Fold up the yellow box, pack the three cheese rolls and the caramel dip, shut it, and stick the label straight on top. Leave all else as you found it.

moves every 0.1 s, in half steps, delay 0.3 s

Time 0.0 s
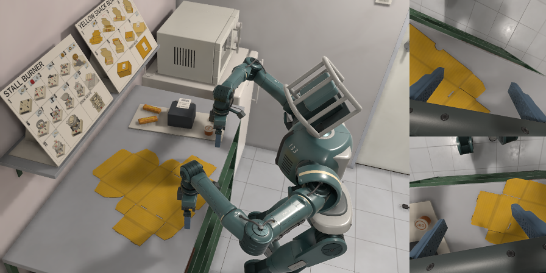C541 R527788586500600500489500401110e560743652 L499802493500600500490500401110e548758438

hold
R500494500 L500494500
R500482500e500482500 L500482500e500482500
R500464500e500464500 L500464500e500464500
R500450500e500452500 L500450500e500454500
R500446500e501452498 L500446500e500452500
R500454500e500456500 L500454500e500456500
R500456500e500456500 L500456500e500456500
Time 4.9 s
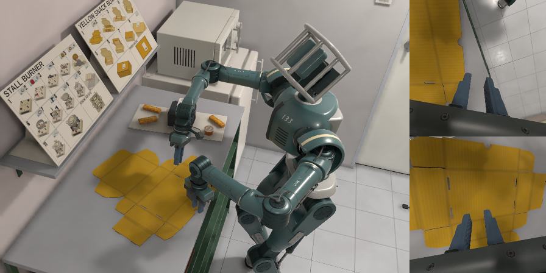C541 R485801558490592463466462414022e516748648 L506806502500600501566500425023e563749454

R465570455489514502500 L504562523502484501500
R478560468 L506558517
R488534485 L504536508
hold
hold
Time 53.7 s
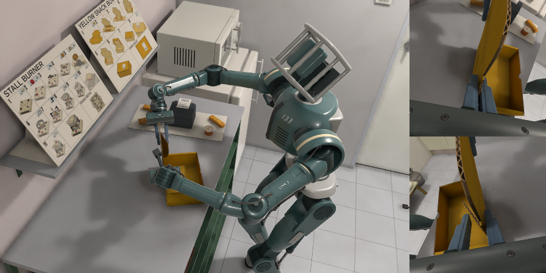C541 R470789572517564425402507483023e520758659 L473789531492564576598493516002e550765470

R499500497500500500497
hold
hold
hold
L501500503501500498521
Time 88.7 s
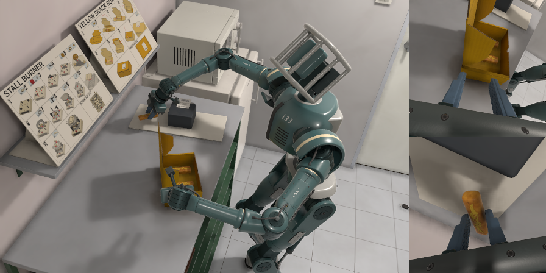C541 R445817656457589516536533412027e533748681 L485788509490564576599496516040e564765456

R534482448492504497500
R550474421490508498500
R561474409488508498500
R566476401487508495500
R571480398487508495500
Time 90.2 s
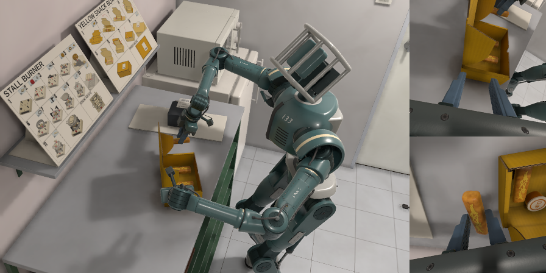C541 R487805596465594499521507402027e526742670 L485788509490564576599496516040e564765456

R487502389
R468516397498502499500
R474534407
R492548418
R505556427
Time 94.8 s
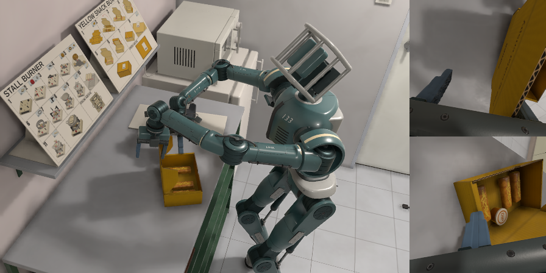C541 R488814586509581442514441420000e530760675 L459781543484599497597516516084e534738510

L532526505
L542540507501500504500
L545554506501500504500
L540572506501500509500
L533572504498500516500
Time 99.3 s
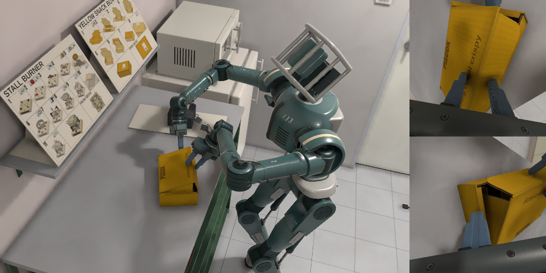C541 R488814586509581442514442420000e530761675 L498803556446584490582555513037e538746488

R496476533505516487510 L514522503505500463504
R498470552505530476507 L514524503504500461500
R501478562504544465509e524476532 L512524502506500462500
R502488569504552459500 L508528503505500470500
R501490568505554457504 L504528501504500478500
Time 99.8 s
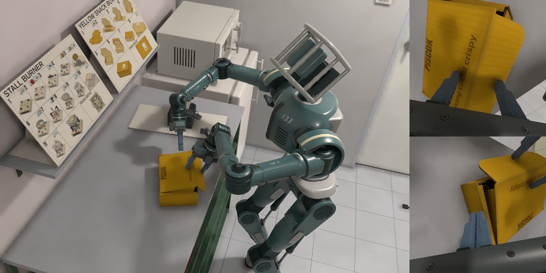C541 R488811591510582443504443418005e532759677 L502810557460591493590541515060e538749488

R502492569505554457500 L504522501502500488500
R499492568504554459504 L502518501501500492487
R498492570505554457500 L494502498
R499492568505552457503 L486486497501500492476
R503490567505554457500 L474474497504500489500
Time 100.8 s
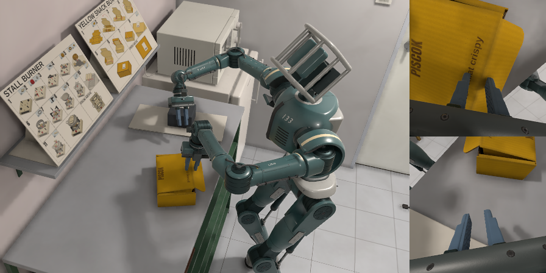C541 R489805626513578439408486463023e547753693 L496808557486599499598514516023e537750489

R501492568503552456500 L433476490508502484500
R502492565502552454504 L447480493507500486500
R502492565502552454500 L470488495505500491500
R502492565502550454503
R503492563500548453500
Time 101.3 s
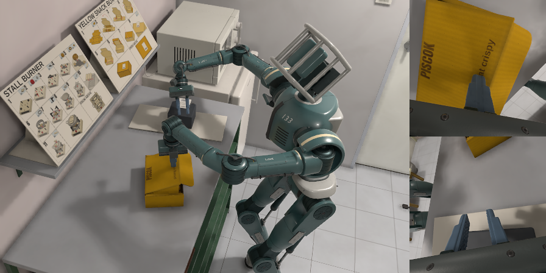C541 R489802644513576436403524509034e553752697 L479801554504600509599495516000e534749499

R503494561500548453503e505492504 L498502499
R504494559500548453500
R501492560498548452504
R503492563498548452500
R503494561498548452503
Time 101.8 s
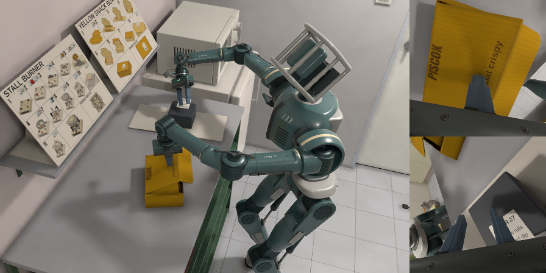C541 R489800660514571431435559547040e556751698 L477800554507599511598492515000e534748503

R501496562499548451500
R499502561499546455500
R498516557500534466500
R497528548499522478500
R497524526
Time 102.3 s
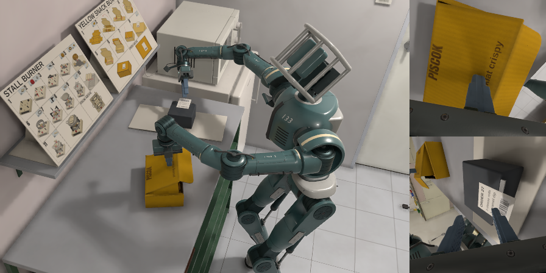C541 R489798676511564424491577564047e555751698 L477800554506599510598492516000e534748503

hold
hold
hold
R501484481502494507500 L521502501
R501470458501484515494 L539502504
R500472441502470530500 L550502503
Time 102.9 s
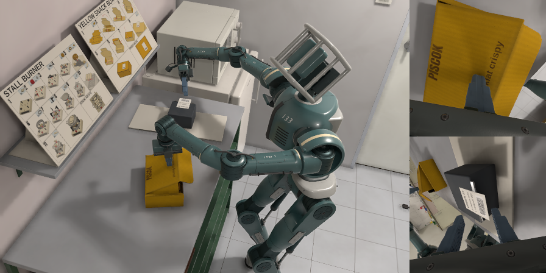C541 R489802684509563423510577563047e550753695 L477800554506599510598492516000e534748503

R499490438502458541490 L545498504
R497502437500452547500 L533482504
R496504437499450549495 L518460502
R497504437501450549500 L506444500
R497504439502450548495 L500440500500500500510
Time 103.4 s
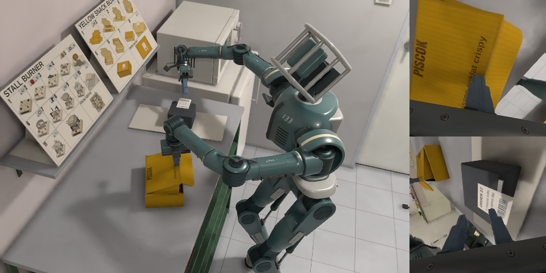C541 R489798674511566426482575564036e555751698 L485800554506599510598492516000e535749496

R495504438502452548500e496490501 L498440499500500500509
R494504436501450549496e495492496 L501444498498500499522
R496504437499450549500 L504458499497502501500
R496506435498450546496 L506470500497502503523
R496508435499450544500 L509482499495502502500
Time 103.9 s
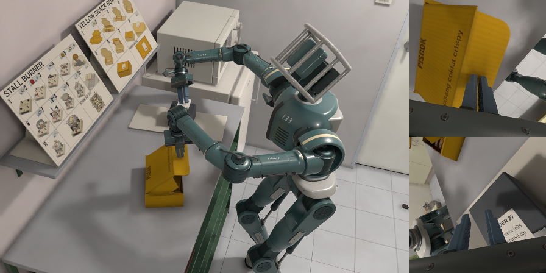C541 R488799658514572432428555543026e555750698 L487787555506599510598493516008e536742495

R497506433498448546500 L509484499495502502520
R497506433496448545500 L511488500497502503500
R495506432496448545495 L511490500497502503520
R496508430497448544500 L509490499
R498506431497446544497 L509490499496502501521
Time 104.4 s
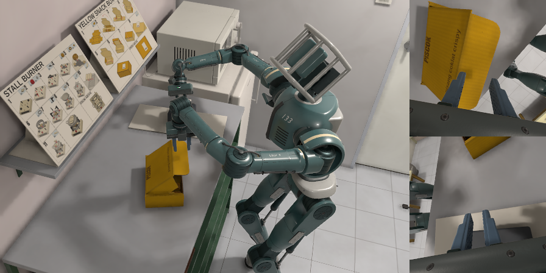C541 R487801641513577437402518502018e552751696 L489779554504600507599495514046e536738496

R498508431497446542500 L509490499495502502500
R496508428497446544500e472504479 L511490500495502502521
R496506430495448543500e468502476 L511492500497502503500
R496506430495448543500e472504477 L511492500497502503520
R498508431497448542500 L511490500497502503500
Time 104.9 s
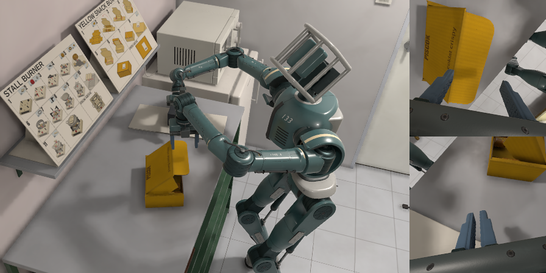C541 R487803622512579440413479455009e545753692 L492776555502600503599497513081e537735495

R498508431497446544497 L508490501
R496506430497446544500 L506494500497500501500
R496506430497446544495
R497506433496450541500 L500500500
R497506437495454537500
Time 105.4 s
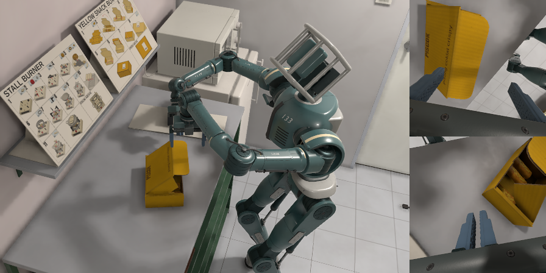C541 R486805604509581442457451424005e537754685 L494773555500600501599500511109e537734494

R497504461498472523500
hold
hold
R499500502500500500500
hold
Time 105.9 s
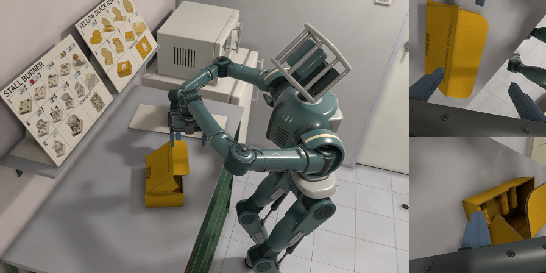C541 R485806588506582443508442419000e531757677 L495773554500600500599500511109e537733495

R500500500
R496500499 L498504499
R474506490 L484522498501502498500
R450514480 L467544498501502496500
R442528477e469508452 L456562497501500496500
R450536480 L458568497501500496500
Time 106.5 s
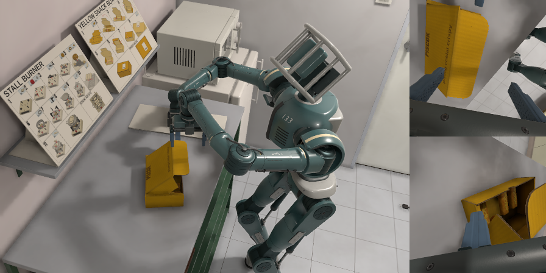C541 R485806588506582443509443419000e530757676 L495773555500600500599500511109e537733495

R470538489 L471568498
R489536496 L485564499
R498524499 L496562501
R499522502 L497556501500500500496
L492538499499500502500
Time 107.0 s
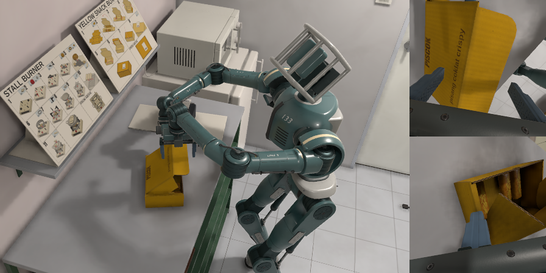C541 R473813583507582443509442419000e524760666 L485790554503600500599497510109e535741499

L492520499500500506500
L490512498500500513500
L490516498499500519495
L485518499497500525500
L484524498497500526490
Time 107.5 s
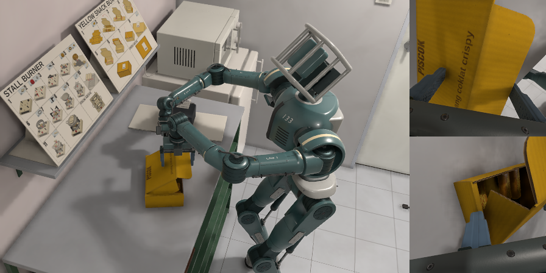C541 R473814584506581442509441420000e524761666 L485800554499600500599501510105e535747498

L479520499499500527500
L482520498500500523490
L481514499499500519490e504494489
L484510498500500513490e502492494
L487502500499500504490e499496504
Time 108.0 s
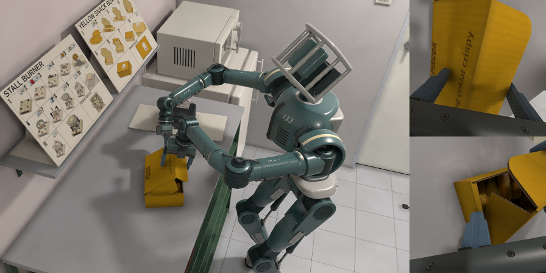C541 R473814584506581442509441420000e524761666 L481802553474597497596526510092e536747493

L494498500501500498490
L502498501499500508490
L510504502498500523490
L518506502497500531490
L524508505497502531490
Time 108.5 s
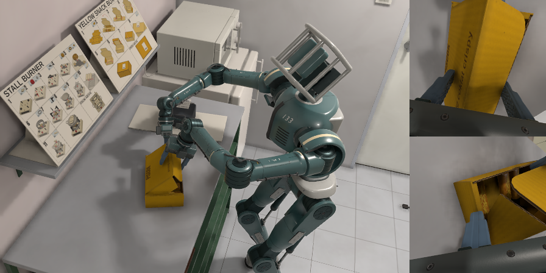C541 R473814584506581442509441420000e524761666 L478801553462592496592538510077e537745491

L524514505497504520490
L519520505497506508490
L518526504496506505490
L518528504496506505490
L515524506498506499490
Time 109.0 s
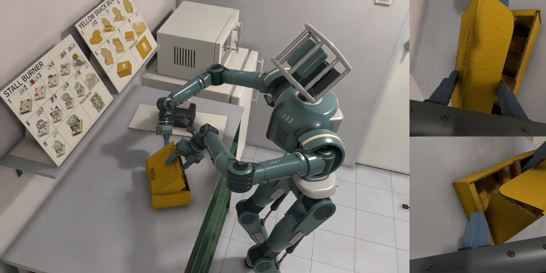C541 R473814583507581441509441420000e524761666 L480803553438578492577563511063e538746487

hold
hold
hold
L512512507496506488510
L512512507496508488506
L502504505498506493500
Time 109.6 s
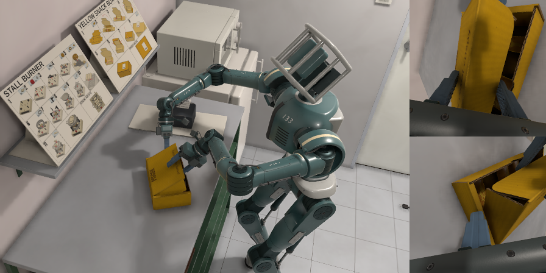C541 R473814583507581441509441420000e524761666 L481805552431572492571569511063e539749486

hold
L496502499499496491500
L488498493499486485500
L482498491503482475505
L484506492504484467500
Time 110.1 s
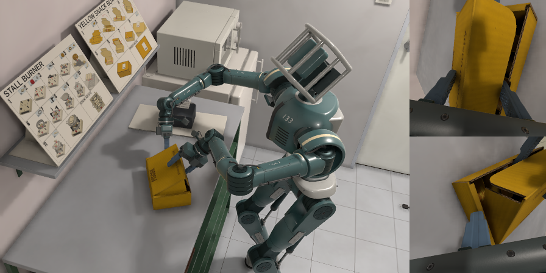C541 R473814583506581441509441420000e524761666 L482806553433574493573567509071e539749486

L488512493506490462500
L494514498506496462497
L499522497506498460490
L503530499508498456490
L513540500508498454490
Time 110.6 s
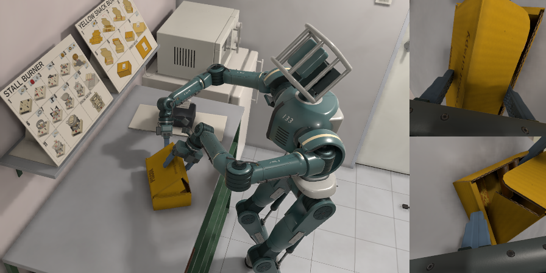C541 R473814583506581442509441420000e524761666 L480805552450586489584551519079e537747490

L520546503507498458490
L534550506504498465490
L550548508503498475490
L555548512503498480490
L551548512501498479490
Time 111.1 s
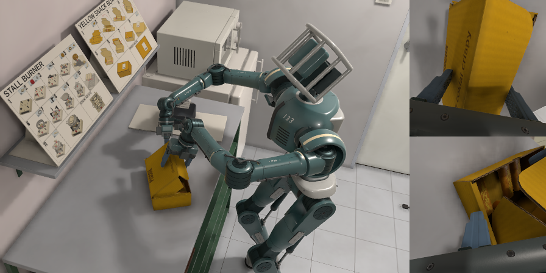C541 R473814583505581442509442419000e524761666 L480802552466594493591535521085e537746491

L544546514502500477490
L536546511503500474490
L527546508505502470490
L519546507505502468490
L511542504505502470490
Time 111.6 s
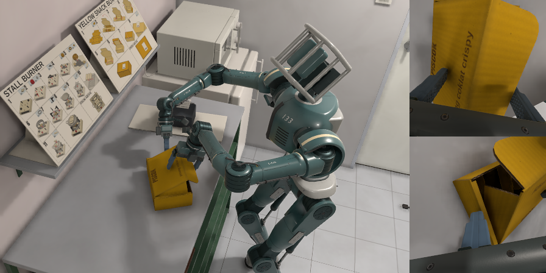C541 R473814583506581442509441419000e524761666 L488808554464593492590537522100e537748490

L508534503503502474460
L509534503503502475460
L509534503503502475460
hold
hold
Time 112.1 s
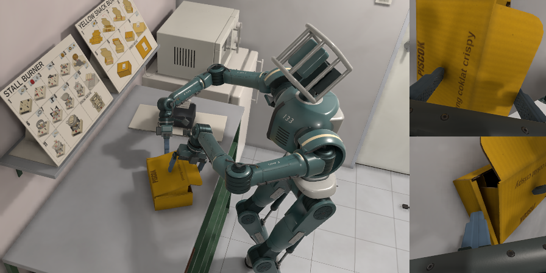C541 R473815584505581442509442419000e524761666 L490811554469595494592531523110e537751490

hold
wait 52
R503494499503488499500 L509532503505502474510
R503480497503476499500 L509528503
R503480491501476498500 L514510503505500468500
R500494487500486500500 L518486502507498462500
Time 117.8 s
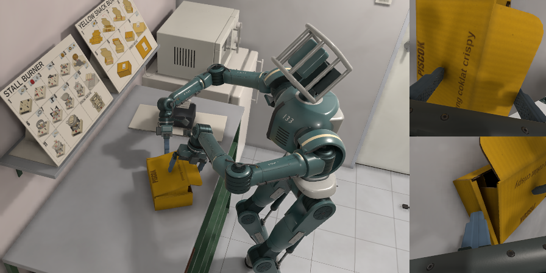C541 R473815584505582442509442419000e524761666 L490811554469595493592532522110e537751490

R501514492500494500500 L521466501508498460500
R501524496 L520450499507498462500
R501520498 L511436498505498470500
R500514500 L499428497503498480494
L482428496502500488500
